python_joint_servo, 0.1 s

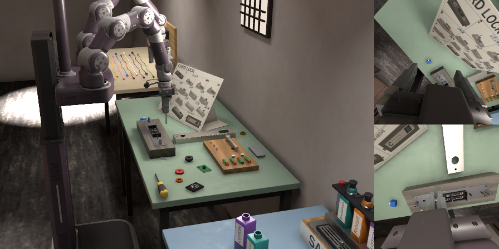R joints -29 40 26 94 -2 18 30, 402 -5 145, 2 -1 -100, 1 -100 1, 7. L joints 15 27 5 108 0 41 32, 433 289 314, -1 -1 -100, 73 -68 0, 94. Torso joints 858. Base. Camera -20 -2121 938, 23 90 -38, 97 -24 0
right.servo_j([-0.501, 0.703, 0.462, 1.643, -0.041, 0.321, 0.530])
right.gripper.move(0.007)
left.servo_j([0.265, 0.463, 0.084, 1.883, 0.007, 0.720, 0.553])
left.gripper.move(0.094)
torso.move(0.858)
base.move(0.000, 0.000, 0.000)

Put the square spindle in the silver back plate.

right.servo_j([-0.650, 0.674, 0.482, 1.682, -0.016, 0.295, 0.657])
right.gripper.move(0.000)
left.servo_j([0.265, 0.464, 0.084, 1.883, 0.008, 0.719, 0.552])
